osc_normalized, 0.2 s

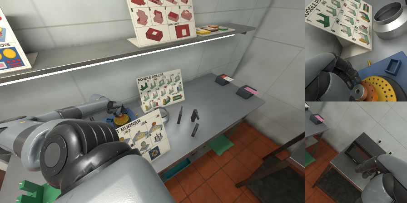R 511 -330 586, 0 0 -100, 100 0 0, 96, tips 17 -13 122, 29 106 123, 6 107 125, -18 107 121. L 230 670 119, -2 0 -100, -95 -32 2, 33, tips 17 -22 123, 26 -72 124, 6 -72 125, -13 -40 66. Base. Head 54 43. Camera 99 68 768, 43 60 -68, 81 -58 0

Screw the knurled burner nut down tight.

[0.000, 0.000, 0.000, 0.000, 0.000, 0.000, -1.00, 0.000, 0.000, 0.000, 0.000, 0.000, 0.000, 0.000, 0.000, 0.000, 0.000, 0.000, 0.000, 0.011, 0.004, -0.001, -0.011, -0.008, 0.151, 0.30, 0.000, 0.000, 0.000, 0.000, 0.000, 0.000, 0.000, 0.000, 0.000, 0.000, 0.000, 0.000, 0.000, 0.000, 0.000, 0.000, 0.000]
